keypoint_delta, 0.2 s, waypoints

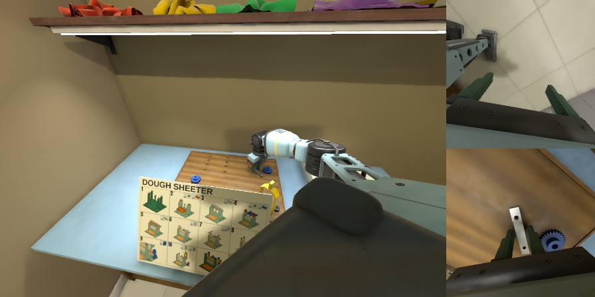R 186 599 614, 0 100 0, 81 0 59, 27. L -256 1026 -287, 1 100 0, -83 0 -55, 110. Base. Camera 1443, 0 59 81, 100 0 0

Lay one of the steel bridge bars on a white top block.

R500499500513500510486500490 L500500500 B500500500
